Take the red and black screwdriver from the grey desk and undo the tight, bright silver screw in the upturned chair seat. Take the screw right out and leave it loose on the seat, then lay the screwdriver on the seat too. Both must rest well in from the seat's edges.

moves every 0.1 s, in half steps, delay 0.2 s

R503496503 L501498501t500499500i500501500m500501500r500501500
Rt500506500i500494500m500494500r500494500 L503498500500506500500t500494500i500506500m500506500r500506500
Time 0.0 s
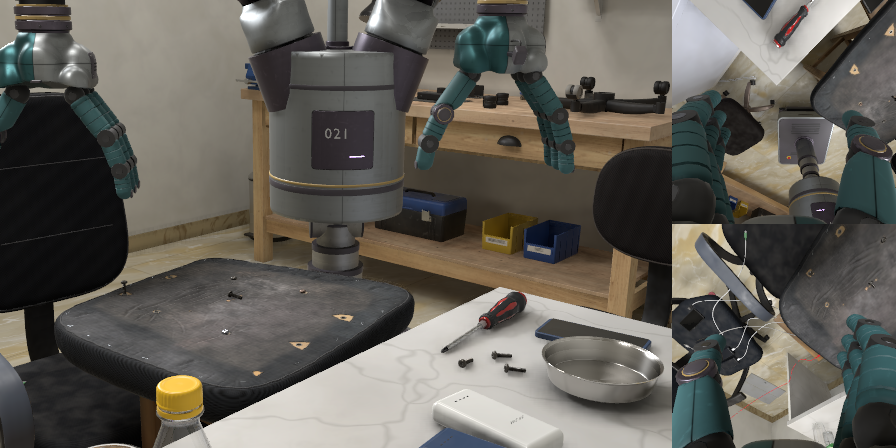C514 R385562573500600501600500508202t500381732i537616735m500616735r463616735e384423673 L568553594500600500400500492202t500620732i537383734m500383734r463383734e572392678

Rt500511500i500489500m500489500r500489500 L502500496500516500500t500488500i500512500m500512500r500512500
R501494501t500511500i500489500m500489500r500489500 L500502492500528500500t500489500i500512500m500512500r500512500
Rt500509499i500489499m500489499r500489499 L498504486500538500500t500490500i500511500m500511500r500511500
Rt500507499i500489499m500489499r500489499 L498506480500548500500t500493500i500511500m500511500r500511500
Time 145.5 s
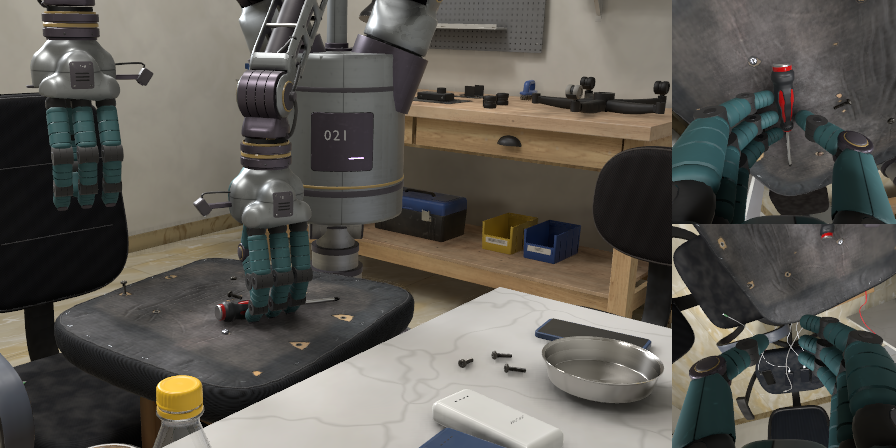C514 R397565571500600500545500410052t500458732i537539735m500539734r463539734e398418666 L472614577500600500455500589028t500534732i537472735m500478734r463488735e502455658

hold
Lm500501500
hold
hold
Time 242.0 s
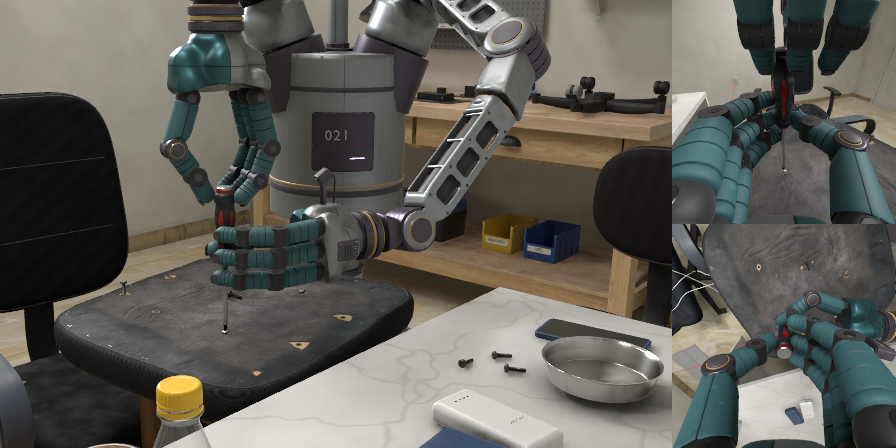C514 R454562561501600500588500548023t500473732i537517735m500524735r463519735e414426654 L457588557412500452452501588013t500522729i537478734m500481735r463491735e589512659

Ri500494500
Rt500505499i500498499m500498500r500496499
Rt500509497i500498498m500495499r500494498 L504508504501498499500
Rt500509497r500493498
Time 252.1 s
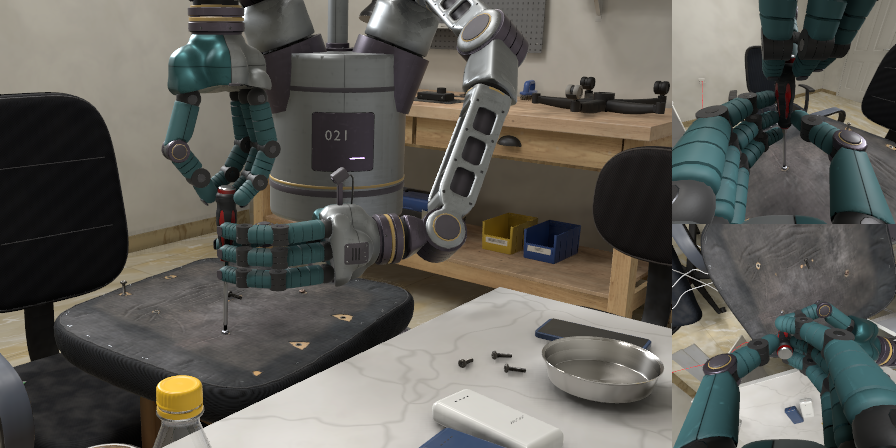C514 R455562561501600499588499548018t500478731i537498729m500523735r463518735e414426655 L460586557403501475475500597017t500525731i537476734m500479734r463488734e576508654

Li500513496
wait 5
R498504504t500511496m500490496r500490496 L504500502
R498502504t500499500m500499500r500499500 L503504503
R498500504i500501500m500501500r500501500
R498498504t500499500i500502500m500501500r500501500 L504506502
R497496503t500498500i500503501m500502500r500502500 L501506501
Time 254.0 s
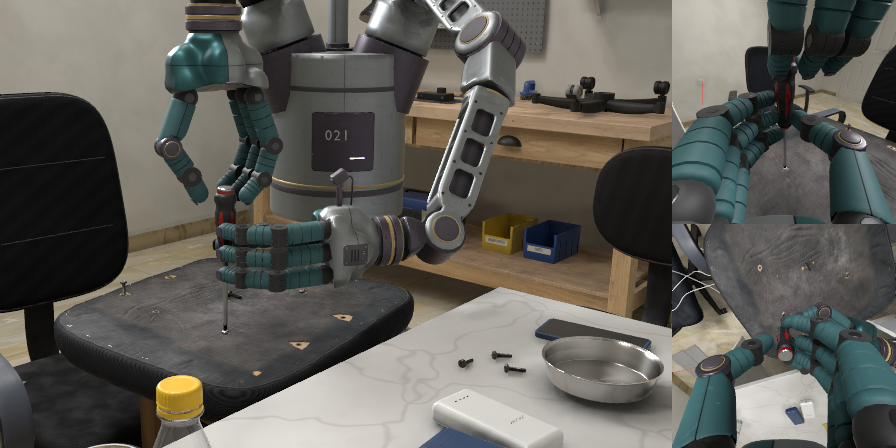C514 R453561561501600500588500548035t500467732i537526734m500530735r463532734e414426655 L460586557403500475475500597017t500525731i537476734m500480734r463488734e575509654

R504496499
R507498496
hold
hold
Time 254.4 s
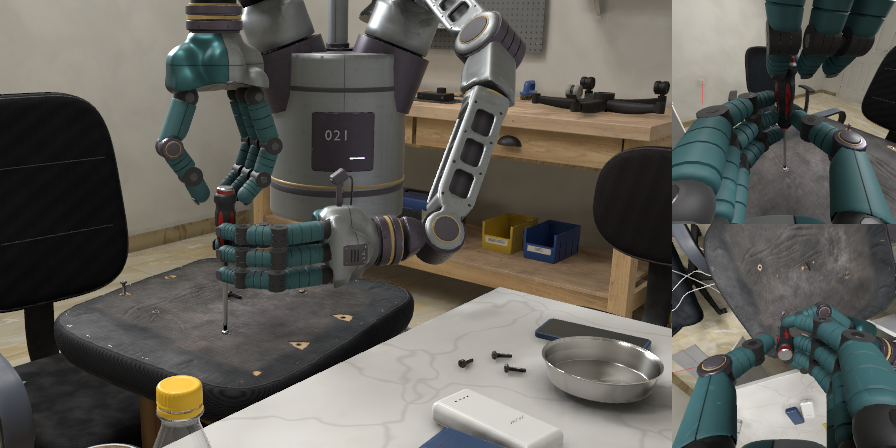C514 R454561560501600500588500548032t500469732i537528734m500529735r463529734e414426654 L460586557403500475475500597017t500525731i537476734m500480734r463488734e575509654

hold
R501496501t500502500i500497500m500497500r500498500
R503496500t500505500i500495500m500495500r500496500
Rm500495500r500496500
Rt500505500i500495500m500495500r500496500 Li500514495r500512495
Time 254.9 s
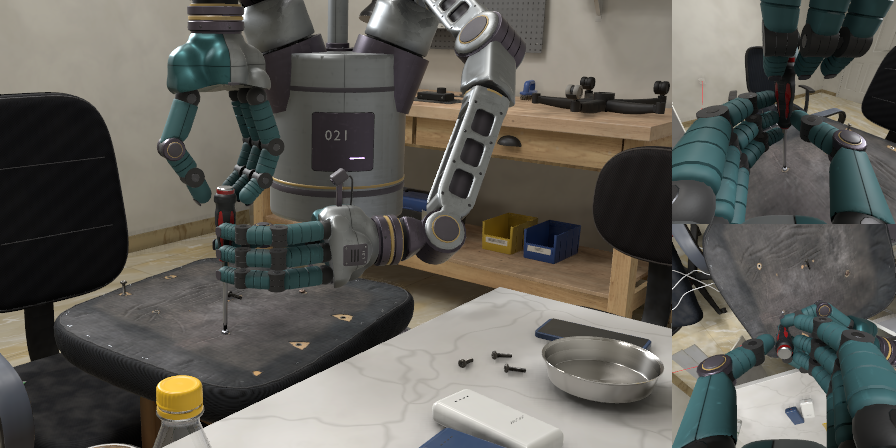C514 R454561560501600500588500548030t500469732i537527734m500528735r463528734e415426654 L460586557403500475475500597017t500525731i537476734m500480734r463488734e575509654

Rt500505500i500495500m500495500r500496500
Rt500499500i500495500m500499500r500496500
Rt500499500i500495500m500500499r500496500
Ri500495500m500500499r500495500
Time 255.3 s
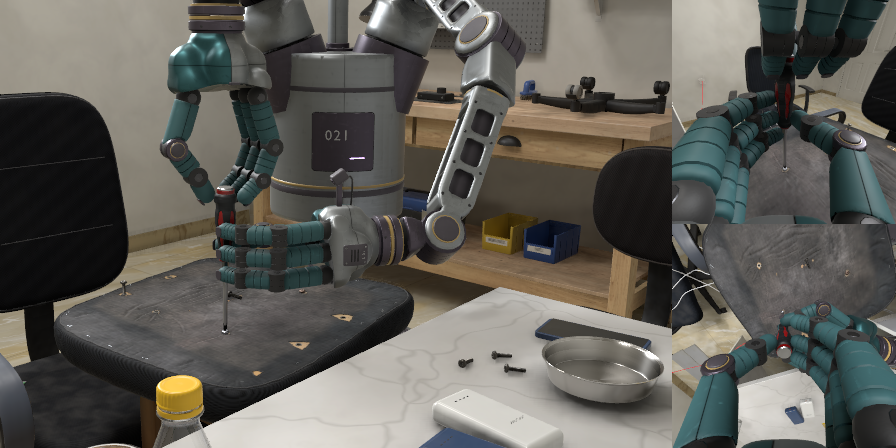C514 R455561560501600500588500548022t500474732i537521735m500524735r463523734e415426654 L460586557403500475475500597017t500525731i537476734m500480734r463488734e575509654

Ri500495500
Ri500495500r500495500
Ri500495500r500501500
Ri500495500
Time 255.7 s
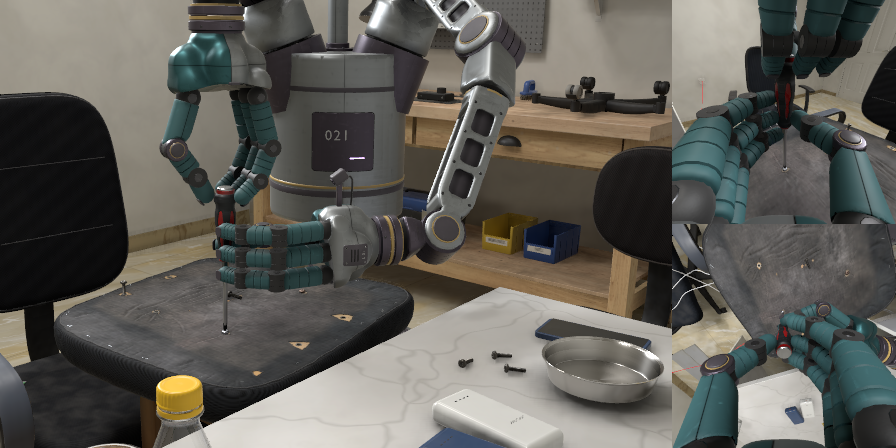C514 R455561560501600500588500548024t500473732i537515735m500525735r463519735e415426654 L460586557403500475475500597017t500525731i537476734m500480734r463488734e575509654

Rt500503499i500500499r500498499
Rt500507498i500499499m500497499r500494499
Rt500509497i500498499m500495499
Ri500498499r500495498
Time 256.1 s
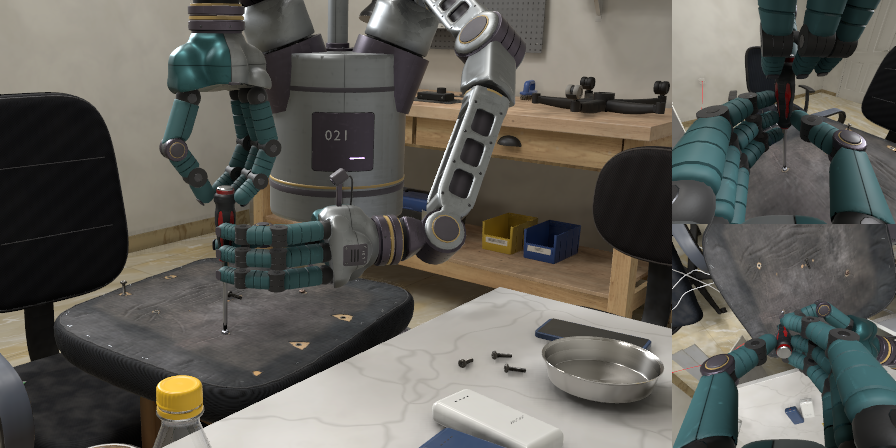C514 R455561560501600500588500548021t500475732i537510734m500524735r463518735e415426654 L460586557403500475475500597017t500525731i537476734m500480734r463488734e575509654

Rt500509497i500497499m500494498r500494498
Rt500510497r500493498
Rt500511496i500498499m500493498r500493498 L501510504
Rr500492497 L501512504
Rt500511496i500498499m500492498
L498514504
hold
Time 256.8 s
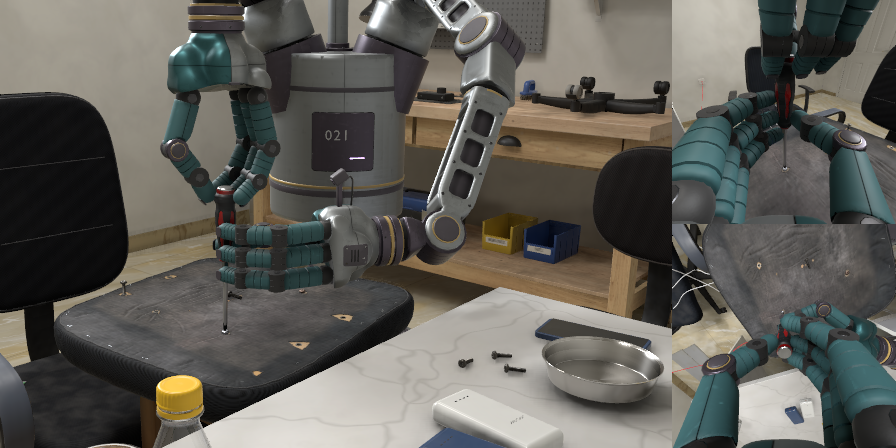C514 R455561560501600500588500548020t500475731i537508732m500524735r463518735e415426654 L460586557403500475475500597017t500525731i537476734m500480734r463488734e574510654

hold
Rt500508497m500495498r500494498
Rt500503499m500498499r500498499
Rt500499500i500501500m500501500r500501500
Rt500499500i500502500m500501500r500501500
Rt500498500i500503500m500502500r500502500
Rt500498500i500503500m500503500r500503500
